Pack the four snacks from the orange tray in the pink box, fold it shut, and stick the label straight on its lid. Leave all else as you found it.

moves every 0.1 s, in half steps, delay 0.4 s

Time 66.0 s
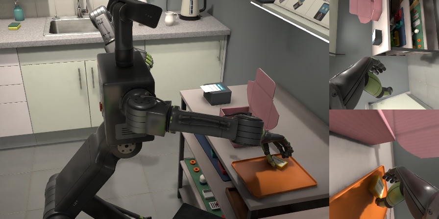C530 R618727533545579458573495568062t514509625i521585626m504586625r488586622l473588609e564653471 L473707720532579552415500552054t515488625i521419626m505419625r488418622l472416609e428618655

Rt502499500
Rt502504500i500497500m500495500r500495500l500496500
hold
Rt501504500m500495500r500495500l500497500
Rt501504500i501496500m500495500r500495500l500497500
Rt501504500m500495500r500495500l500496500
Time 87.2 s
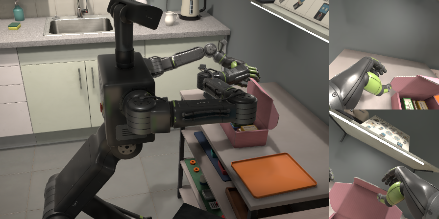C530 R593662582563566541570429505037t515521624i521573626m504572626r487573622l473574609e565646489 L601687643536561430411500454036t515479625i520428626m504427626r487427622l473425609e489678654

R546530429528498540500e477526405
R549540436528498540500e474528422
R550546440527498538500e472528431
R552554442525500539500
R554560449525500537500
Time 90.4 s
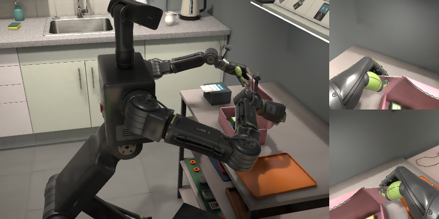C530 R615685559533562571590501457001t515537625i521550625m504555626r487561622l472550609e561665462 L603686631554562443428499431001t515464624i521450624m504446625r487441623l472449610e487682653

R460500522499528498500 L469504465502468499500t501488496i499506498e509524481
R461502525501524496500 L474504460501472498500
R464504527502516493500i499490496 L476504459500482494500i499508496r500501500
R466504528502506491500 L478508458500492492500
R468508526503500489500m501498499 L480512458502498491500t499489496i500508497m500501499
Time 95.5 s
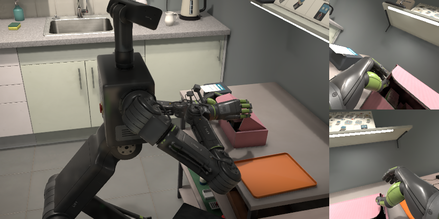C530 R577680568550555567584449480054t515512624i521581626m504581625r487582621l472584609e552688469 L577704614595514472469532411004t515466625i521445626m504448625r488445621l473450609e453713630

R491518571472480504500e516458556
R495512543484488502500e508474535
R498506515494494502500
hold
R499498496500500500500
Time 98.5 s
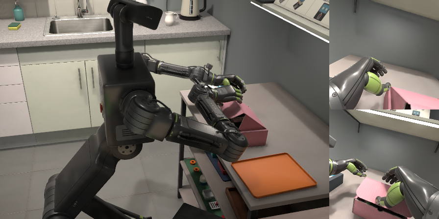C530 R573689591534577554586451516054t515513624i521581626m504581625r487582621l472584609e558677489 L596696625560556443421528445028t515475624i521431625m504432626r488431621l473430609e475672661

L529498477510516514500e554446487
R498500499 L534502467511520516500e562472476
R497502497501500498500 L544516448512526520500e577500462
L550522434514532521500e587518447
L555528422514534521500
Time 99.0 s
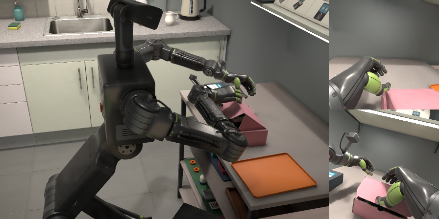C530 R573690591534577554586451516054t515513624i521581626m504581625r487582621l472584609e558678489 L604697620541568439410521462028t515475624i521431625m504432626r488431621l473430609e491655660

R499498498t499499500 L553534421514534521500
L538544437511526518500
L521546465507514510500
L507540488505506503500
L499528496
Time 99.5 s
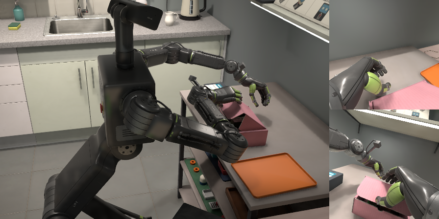C530 R573690591535577554585450516054t515512624i521581626m504581625r487582621l472584609e558678489 L618706602505581442400503494028t515475624i521431625m504432626r488431621l473430609e515658644

L498514501
hold
hold
L497498497
R499502498502500491500 L493500498
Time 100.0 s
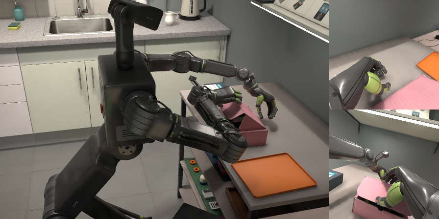C530 R573691591535577554585450516054t515512624i521581626m504581625r487583621l472584609e558678489 L620715599501583444400500499028t515475624i521431625m504432626r488431621l473430609e521664636

R499504498505500480500 L489504499
R506512498505500474500e495508495 L487506499
R513516501505500474500t500501500 L487506499
R523512502503500489500 L492504500
R534508503498500509500t500502500
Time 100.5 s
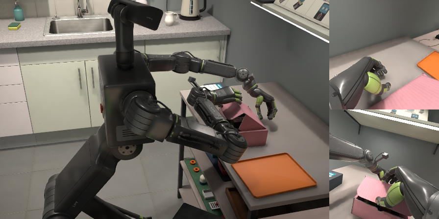C530 R573691592540573555581444515055t515511624i521581626m504581625r487582621l472584609e558680489 L619715599501583444400500499028t515475624i521431625m504432626r488431621l473430609e520664637

R539502506495500526500
R539502506494500537500e513472501
R535506505492500540500t499503500e512472505 Lt499503501
R530514502494502537500e507480504
R516524500498500521500t499504500 Lt499504501
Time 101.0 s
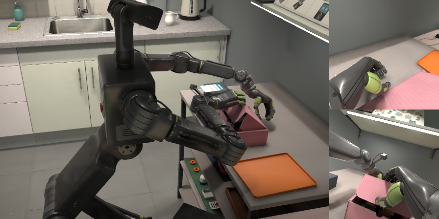C530 R580694593541573555581443515056t515511624i521581626m504581625r487582621l472584609e558679488 L618716600501583444400500499026t516473624i521431625m504432626r488431621l473430609e519664638

R503530497501500502500r500499500 Lt499504500
R486536496503502481500
R475534492505502467500t499505500m499500500 Lt499504500
R471526494506500469500r500498501
R476516494504500476500t499504500i500499500r500499500l500496500 Lt499505500
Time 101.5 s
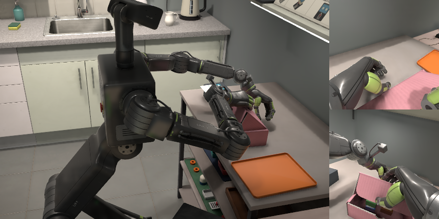C530 R586699594522582552592465517056t515510624i521581626m504582625r488583621l472584609e559676488 L618716600501583444400500499027t515473625i521431625m504432626r488431621l473430609e519664638

R484508496503500487500t500507499i500496499m500496499l500494500
Rl500498500 Lt500501500
R493500498t500507500i500497500m501495500 Lt500498500
Rt499507500r500499500l500498500e502496501
Ri500497500l500498500 Lt500498500
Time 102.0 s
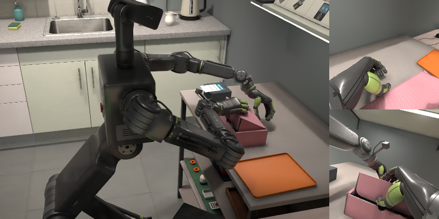C530 R581704593540574555582445515055t516512624i521580625m504583625r487585622l472582609e555684487 L618717600501583444400500499031t514477624i521431625m504432626r488431621l473430609e519664638

Rt499505500i500498500
Rt499503500i500499500m500497500r500499500 L498494499
R497498497499500504500t500501500m500499500r500499500l500499500 L500484500
R498496494499500511500t500499500i500501500m500501500r500501500l500501500 L501472502
R497494490499502517500t500498500i500503500m500503500r500503500l500503500 L504458507
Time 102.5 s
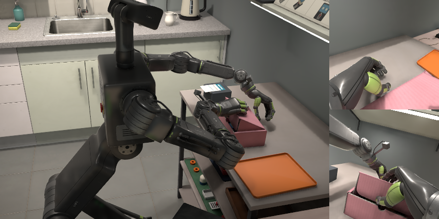C530 R581704593540573555582444515053t516513625i521579625m504583626r487585621l472582609e556684487 L618717600501583444400500499029t515475624i521431625m504432626r488431621l473430609e519664638

R499494488496502524500t500497500i500505500m500505500r500505500 L501448512
R498494486495502528500t499494500i500511500m500508500r500509500l499513498 L483450528505496495500e478468533
R495498489494502531500t499494499i500508500m500507499r500508500l500509498 L461458546511490487500e447464563
R488506493495502535500t499496500m500505499r500506500l500504499 L439466565514486484500e422464576
R484516496495500535500t499499500m499502499l501498501 L425470573517484481500e407462576
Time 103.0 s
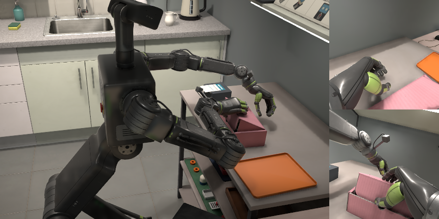C530 R580704592531579553588455515062t516507625i521582625m504587626r488590621l473585609e556682486 L618709602501583444400500499028t515475624i521431625m504432626r488431621l473430609e519660639

R486524496495500526500r499500500 L419476575519484478500e399466568
R491526496497500518500t500501500m499498500r499498500l499500500 L418480569519484478500
R497522497499500511500m499497500r498495501 L422484561519484478500
R497522497500500506500m500496501r498493501 L421494553519486478500e399520533
R497514497m500496501r498492501e501502502 L423498551518486476500e396540521
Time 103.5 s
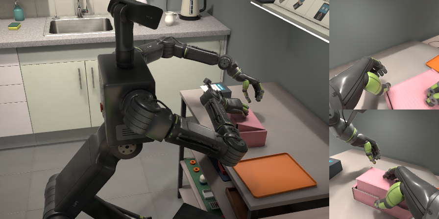C530 R577707590507587548597483516076t515503625i521590626m504596625r488601621l473593608e557680486 L601700622524588459403520486028t515475624i521431625m504432626r488431621l473430609e497650658

R498506499499502504500r498492501 L423498553520484476500e396536515
R498500499m500498500r498490502 L426496554522484475500
R498488499r498490502 L431500549521484478500
R498476499r498489502 L432498546519484478500
R498470499r499494501 L436498545519486478500
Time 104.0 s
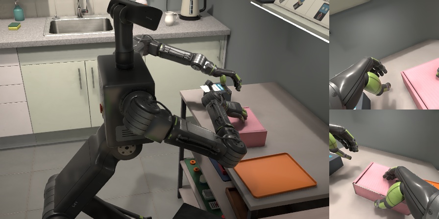C530 R577710590504588548598487516072t515503625i521590626m504591626r488600620l472592608e557680486 L581698638549585480413545478028t515475624i521431625m504432626r488431621l473430609e468655666

R498470499r501499500 L437502543519488480500
R499472498r501501499 L440504540519488480500
R499476498 L437504543518488476500
R499486498 L423506551523486471500
R499492498 L421506551525484470500
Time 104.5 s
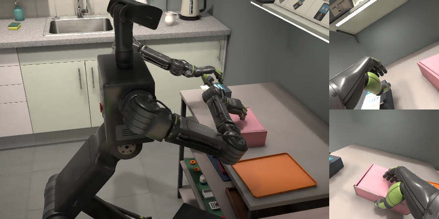C530 R576704590503588548598488516072t515503625i521590626m504590625r487589622l472592608e558678487 L565698651565576501426563477028t515475624i521431625m504432626r488431621l473430609e448651666

L435506541520488476500
L456504527514492484500
L480500512
L495498504
hold
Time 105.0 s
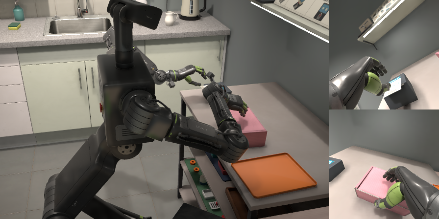C530 R576701590503588548598488516072t515503625i521590626m504590625r487590622l472592608e559677487 L546699665580555523448583483028t515475624i521431625m504432626r488431621l473430609e441643665

hold
Rt502501500i500502500
Rt525515500i501514497m500508501r500503500
Rt550540490i502529491m500522501r499515499l498505498
Rt552564472i504538482m501545490r498532493l495512494
Rt524574457i504535477m501547481r496539485l491522486 L499498496
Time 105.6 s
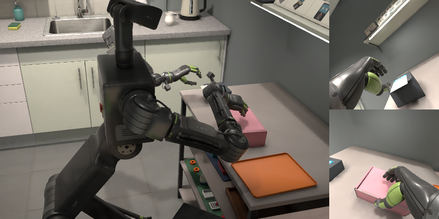C530 R577701590503588548598488516072t516504625i521591626m504590625r487590622l472592608e559677487 L545699666581553525449585484028t515475624i521431625m504432626r488431621l473429609e440643665

Rt490563459m501535478r496532482l491524481
Rt480536476i501511490m500516487r497520485
Rt486513493i501505495m500507493r499511490l497507492
Rt493503500m500503497l499502497
Rt497501500l499501498 L499502498
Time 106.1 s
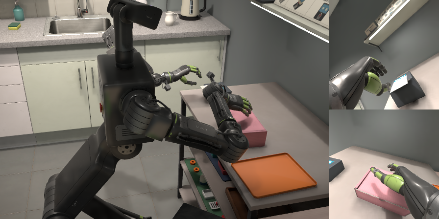C530 R577701590503588548598488516038t572589582i526639602m504646609r483634608l463615594e559677487 L545700666581553525449585484028t515475624i521431625m504432626r488431621l473429609e440643665

Rt498501499 L503514497
L507530496
L512544497502502499500
L515548496
L520538498
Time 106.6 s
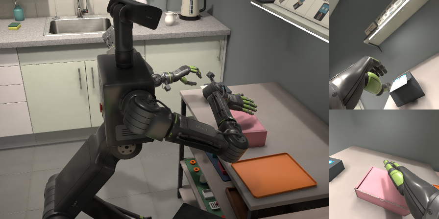C530 R576701590503588548598488516030t556604575i527644597m504653602r482645598l460622585e559677487 L545702666581553525449585484028t515475624i521431625m504432626r488431621l473429609e441644665

L525522501
L528508505
L526500505
L520498505
L513498503
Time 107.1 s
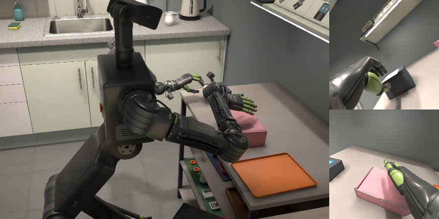C530 R577701590503588548598488516030t556604574i527644597m504653602r482645598l460622585e559677487 L550712666581553524449585485028t515475624i521431625m504432626r488431621l473429609e447655666

hold
hold
hold
R504500491499492498500 Lt500495500i500504500m500506500r500504500l500505500
R510502483498482494500
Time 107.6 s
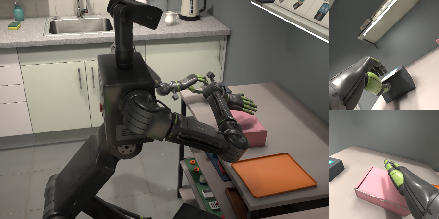C530 R577701590503588548598488516030t556604574i527644597m504653602r482645598l460622585e559677487 L555713668581553524449585485028t515475624i521431625m504432626r488431621l473429609e449658666

R518504468497472490500e506486448 Lt500495500i500504500m500506499r500504500l500505500
R524506458494462487500e508476431 Lt500496500i500504500m500506499r500504500l500506500
R529508455494456485500e505472428 Lt500496500i500504500m500505500r500504500l500506500
R530510452493452483500e501470431 Lt500496500i500504500m500504500r500504500l500506500
R530510452493452483500e501464435 Lt500496500i500504500m500505500r500504500l500506500
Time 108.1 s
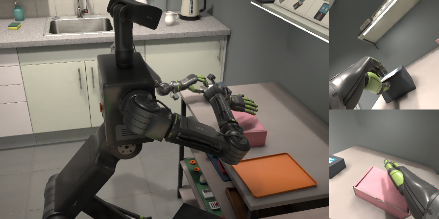C530 R579702587501589546595485528030t556604574i527644597m504653602r482645598l460622585e560675480 L555713668581553524449585485019t515470624i521435625m504438625r488435621l473434610e449658666

R530508452494452485500e502454448 Lt500496500i500504500m500505500r500504500l500506500
R530508452494454485500e503448460 Lt500495500i500504500m500505500r500504500l500505500
R530508452493454483500e504444470 Lt500495500i500504500m500504500r500504500
R527508457494458485500e503454481 Lt500494500i500505500m500500499r500505500
R527506461496462487500e498484486 Lt500499499i500505500m500500499r500505500
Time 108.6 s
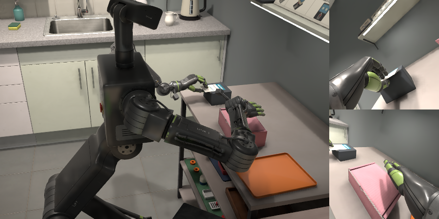C530 R587706574494592539570476567030t556604574i527644597m504653602r482645598l460622585e560666463 L555713668581553524449585485006t515464624i521442625m504446625r488441621l473444610e449657666

R525508462494462487500e493524491 Lt501494498i499501499m500504498r500507500l500503500
R527510455494456485500e491544496 Lt501484495i499506497m500507498r500505500
R526510453493452483500 L499492498t503473489i499510495m500509497r500503499
R526508453493450483500 L499486498t504470486i499513494m501510495r501505497
R527510455494452485500 L500478500t504474488i499513494m501510495r501507496
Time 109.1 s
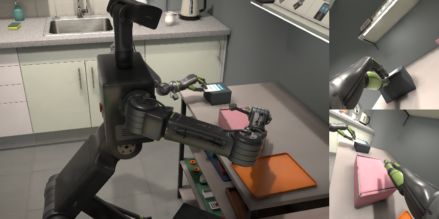C530 R595708562494595532537473589030t556604574i527644597m504653602r482645598l460622585e560659457 L555713667581553524449585485002t515463625i521446626m504446625r488449622l473448610e449658666

R521506463494462487500 L499462498i499513494m501510495
R515504471495472489500 L497450497r501505498
R508500483498484492500 L497440497i498514494m501510495r501501500
R502500491499494496500 L499434496t503477489
L499428496
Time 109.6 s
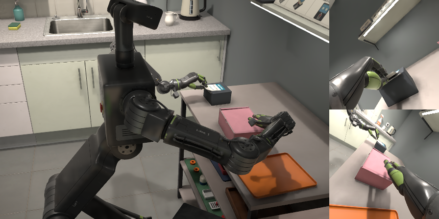C530 R603712550495597523490477597030t556604574i527644597m504653602r482645598l460622585e560666460 L556707668581553524449585485000t515457623i522447625m504447626r488454620l473450610e448654666

R499498498500500500500 L503426489499502498500
L510440470500504500500
L520456447502504499500
L532474420502506499500
L541488401502508501500
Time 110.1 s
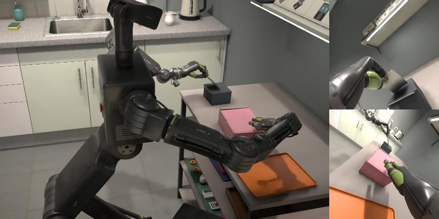C530 R604712548496597522485478596030t556604574i527644597m504653602r482645598l460622585e560666462 L556691667581553524449585485000t515456623i519446625m505447626r488454620l473450610e442645665

L545496394504506501500i501516493
L545498388504508501500
L544498390504508501500
L544498390504508501500t501477489i495513494m500511494
L545502388504508501500e588572479
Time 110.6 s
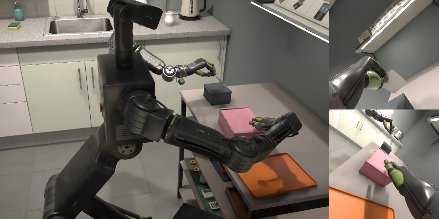C530 R604712548496597522485478596030t556604574i527644597m504653602r482645598l460622585e560666462 L565684645582553521448585490000t515456623i521446625m505447626r488454620l473450610e449653666

L545506388504508501500e593568470
L544510390504506501500t503478490i499515493e592568459
L542512391504506501500e592562451
L540510397502508501500e585550447
L537510409502508501500e571540449
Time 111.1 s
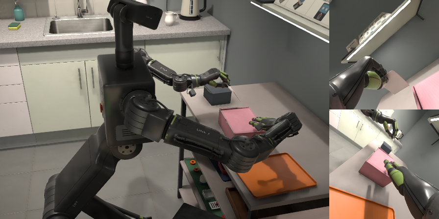C530 R604712548496597522485478596030t556604574i527644597m504653602r482645598l460622585e560666462 L578685616583553517447585497000t515456623i520447625m504447626r488454620l473450610e471673662

L525506435e551528459
L514504461502502499500e530516475
L503500482
L499498496
hold
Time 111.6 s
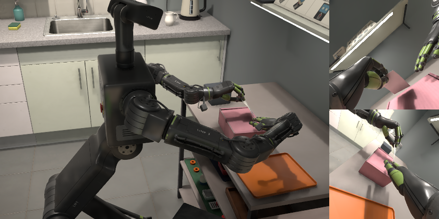C530 R604712548496597522485477596030t556604574i527644597m504653602r482645598l460622585e560666462 L589688590583553514446584502000t516457624i525448625m504447626r488454620l473450610e492686649

hold
hold
hold
L499500502
hold
hold
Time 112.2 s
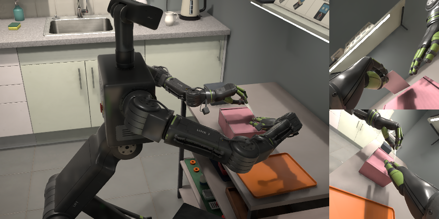C530 R604712548496597522485477596030t556604574i527644597m504653602r482645598l460622585e560666462 L589689588584553514446584502000t516457624i525448625m504447626r488454620l473450610e493687647

hold
L498498501498500501500
L496500501496498499500
L496504501493494498500i495515493m501512494
L496506501491492498500
L496508501494494500500
L494510500494494500500
L492516500
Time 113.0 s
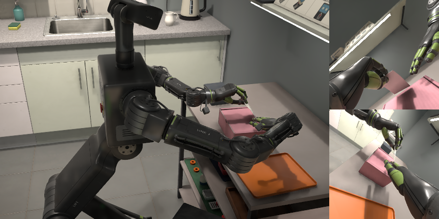C530 R604712548496597522485477596030t556604574i527644597m504653602r482645598l460622585e560666462 L589689589584553514446584500000t516457624i524447625m504447626r488454620l473450610e493688647

L489520499
L483524499
L479528498
L478530496
L480532495e489508499
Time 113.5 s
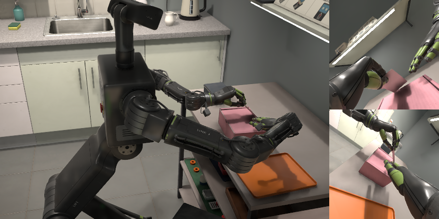C530 R604712548496597522485477596030t556604574i527644597m504653602r482645598l460622585e560666462 L588693590583553515447584492000t515457624i518446625m506449626r488454620l473450610e492691645

L484534496t502479490i501516492m499510494
L487534499
L489528497
L491520498
L496510499i503517492m501508495r500501499
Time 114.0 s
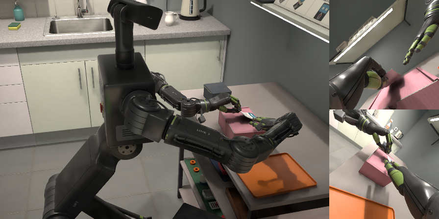C530 R604712548496597522485477596030t556604574i527644597m504653602r482645598l460622585e560666462 L583701589583553515447585493000t515457623i518446625m506449626r488454620l473450610e488694645

hold
hold
L498498501502504499500t500478490i499516493m502507496
L496496499504508501500
L496494499507510502500
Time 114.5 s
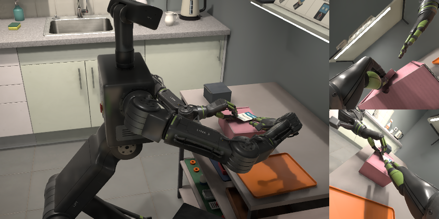C530 R604712548496597522485477596030t556604574i527644597m504653602r482645598l460622585e560666462 L581707588583553515447585493000t515457624i520447625m503450624r488452620l473450610e486696644

L494494502509512502500
L494494502511514501500i503517492
L494494500509516502500
L496498499509516504500
L496500499509514504500
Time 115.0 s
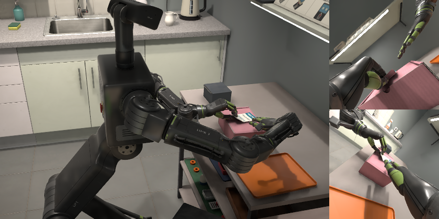C530 R604712548496597522485477596030t556604574i527644597m504653602r482645598l460622585e560666462 L581707588583554512446584499000t515457624i517447625m504449625r488453620l473450610e484693647

L496500499507510502500
L496498499504508501500
L496498499
R498498499 L498498501502502499500t500479490i503518491m500506497r500499501
hold
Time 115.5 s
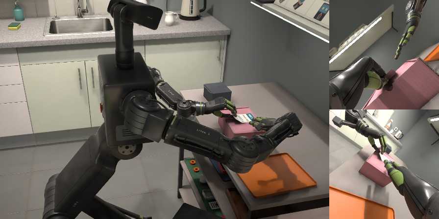C530 R604712548496597522485477596030t556604574i527644597m504653602r482645598l460622585e560666462 L580707588583555506445582514000t514457624i517447624m504450624r488454620l473450610e482688651

L498498499
Lt498479490i500517492r500501500
hold
hold
L499498496i501518491
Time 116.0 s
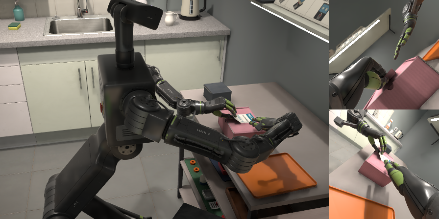C530 R604712548496597522485477596030t556604574i527644597m504653602r482645598l460622585e560666462 L579707589583555505445582517000t516458624i520446625m504450624r488453621l473450610e481687652

hold
hold
Lt496478490i498515493m501505498r500501500
hold
Lt495478490i497514494
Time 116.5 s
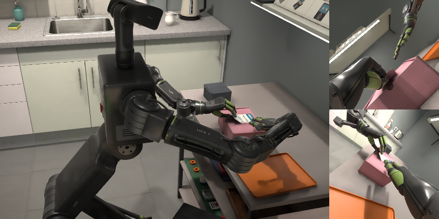C530 R604712548496597522485477596030t556604574i527644597m504653602r482645598l460622585e560666462 L579707588583555505445582517000t516458624i522446625m504450624r488454620l473450610e482688652

R494502510
R491506526500504500500 L498498499
R485514544500508500500
R483520557500508500500e504506530 Lr500502499
R482524555500508500500e505506532 Le507492502
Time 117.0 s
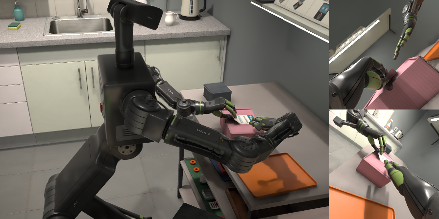C530 R604712548497597522485477596030t556604574i527644597m504653602r482645598l460622585e560667462 L579707588583555505445582517000t517458624i524446625m505450625r488454621l473450610e482688652

R486526546500508500500
R491532526
R496536507
R499530498 Lt494478490r501503498
R499526496m500499501r500500499
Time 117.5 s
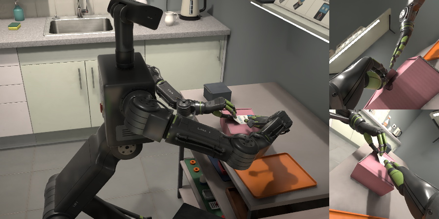C530 R600717561498597522491478597030t556604574i527644597m504653602r482645598l460622585e561669469 L579707588583555505445582517000t517458624i524447625m505450625r488454621l473450610e482687652

R498524499
Rr499497503
Rm499495506r499496505
R498514499492500500500i499497504
Ri499496505m499494507r499496506
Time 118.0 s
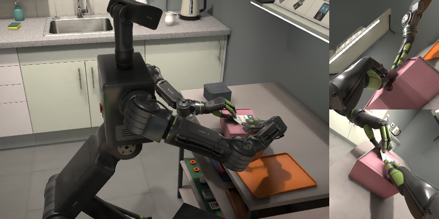C530 R600724564498597525493475597033t556604574i527646594m505658597r483648594l460622585e560673471 L579707588583555505445582517000t516458624i524447625m505450625r488455620l473450610e482687652

Rr499497504 Lt496480492m500504498
Rm499494507r499496505 L500498500t497491497i498506498m500502499r500501500
Ri499496505m499494507r499493507 Lt500501500i500499500m500499500r500499500
R497514497i499496505m499494507r499492508 L500496500t500503500i501497500m500497500r500497500l500497500
Ri499496504m499494507r499496504 L500494500t500504500i501496500m500496500r500496499l500495500
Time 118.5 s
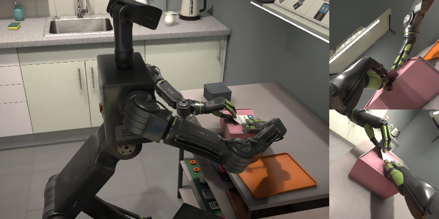C530 R600724564499596527493473596033t556604574i527646594m505657597r483647595l460622585e559674471 L579707588583555505445582517000t516458624i524447625m505450625r488455620l473450610e482687652

R496518495i499497503m499494507r500493507 L500494500t499509500i500491500m500489500r500489501l500486500
Ri499497503m499494508r499497502 L498494501t498510499i498494500r500491501l500487500
R494518493488502503500i499496503m499493508r499497502 L492494500t497509499r500490501l500492500
Rr499497501 L481494499i498499500r499493501
Ri499496504m499492508 L465494500t496503500m499499500
